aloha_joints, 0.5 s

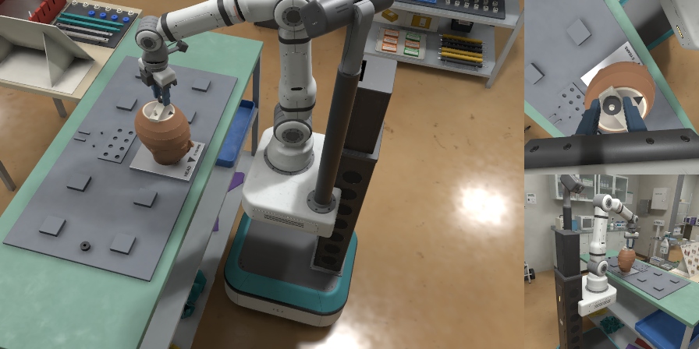R joints -13 -1 114 0 67 134, 437 85 256, 1 0 -100, -86 51 0, 33. Torso joints 415. Base. Camera -98 1051 1293, 14 -59 -79, -96 -26 3
[-0.221, -0.023, 1.985, -0.001, 1.175, 2.334, 0.30, 0.415, 0.000, 0.000, 0.000]

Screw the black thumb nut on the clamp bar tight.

[-0.219, -0.022, 1.984, 0.004, 1.175, 1.210, 0.30, 0.415, 0.000, 0.000, 0.000]
